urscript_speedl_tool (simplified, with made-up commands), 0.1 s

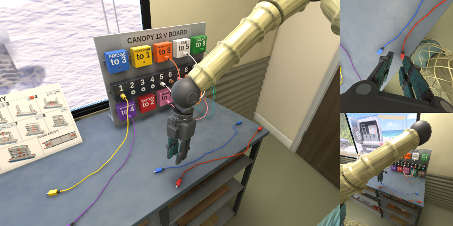R 13 469 448, -12 99 -11, 75 2 -66, 26. Camera 1439, -1 55 84, 100 3 0

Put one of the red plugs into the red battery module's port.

speedl(in_tool([0.021, 0.031, 0.153, -0.18, -0.05, -0.65]), a=5)
rq_move(196)
